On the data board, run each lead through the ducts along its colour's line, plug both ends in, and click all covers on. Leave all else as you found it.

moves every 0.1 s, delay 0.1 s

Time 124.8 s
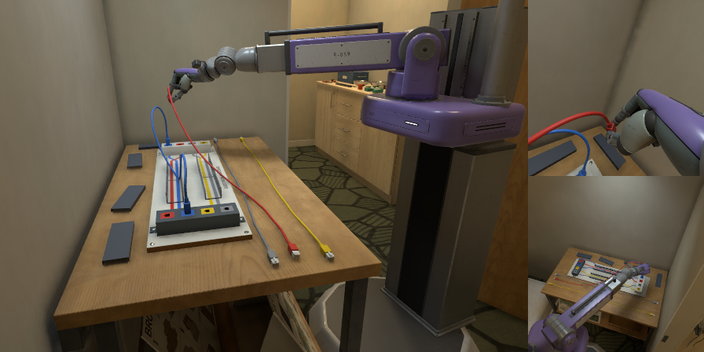C521 R421539543443582496437459566000t515536622i516559622m507532570r492529564l483531556e493508525

R509519504485512504500
R509521503485513503500
R507525500486513502500
R505528498486512501500t505522490
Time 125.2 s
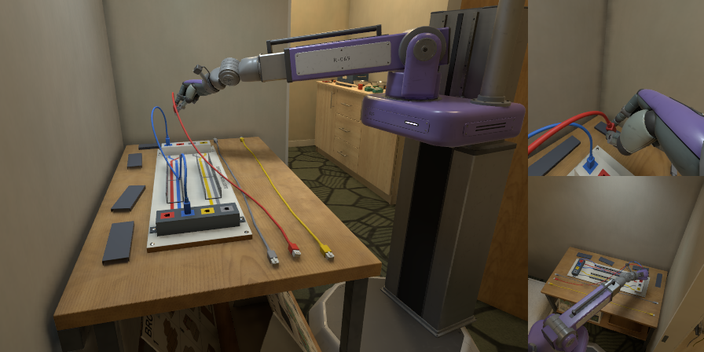C521 R424547544438578490452473583000t515536622i516559622m507532570r492529564l483531556e496514524

R503532496485513500500
R503533494485513500500
R502530494487511500500
R502526496489509499500
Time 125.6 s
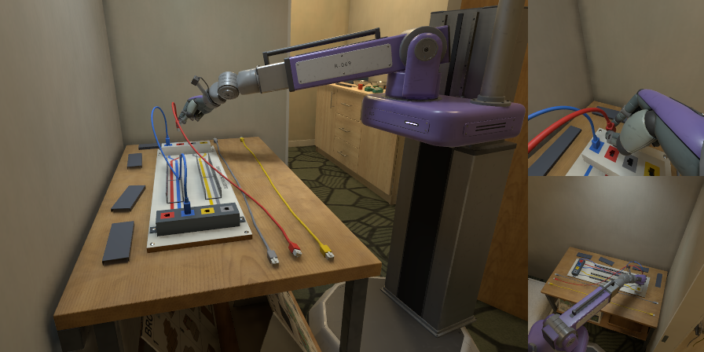C521 R426561542435574485468491594000t516536622i516559622m507532570r492529564l483531556e494522521

R502518498492506499500
R502510498495504499500
R501504499
hold
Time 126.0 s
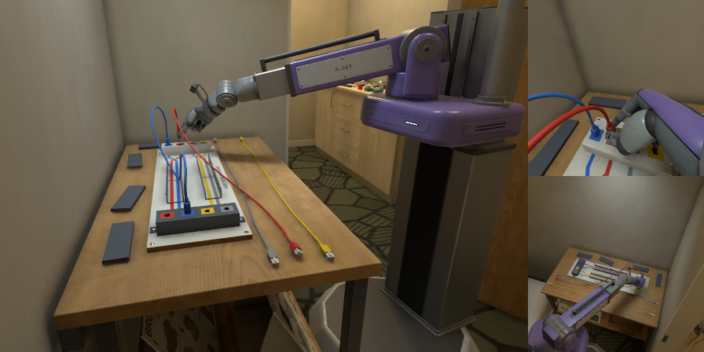C521 R426568541434573483476501597000t516536622i516559622m507532570r492529564l483531556e493527519

R500499500
hold
hold
hold
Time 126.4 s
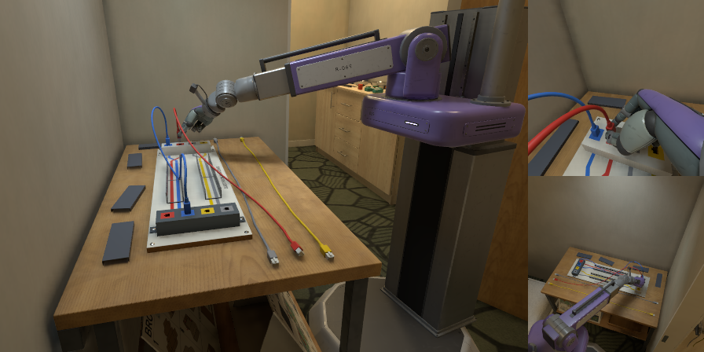C521 R426568541434574483476501597000t516536622i516559622m507532570r492529564l483531556e492527519

hold
hold
hold
hold
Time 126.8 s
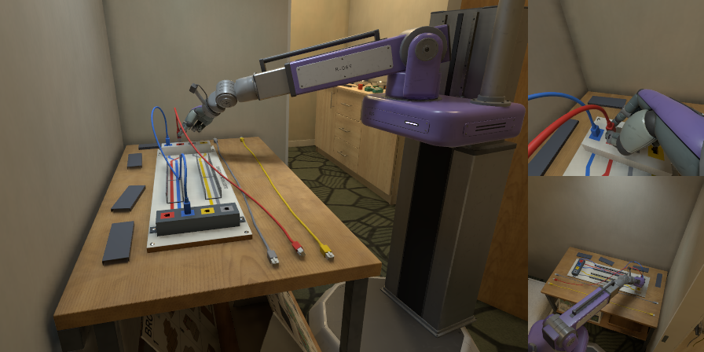C521 R426568541434574483476501597000t516536622i516559622m507532570r492529564l483531556e492527519

hold
hold
hold
hold
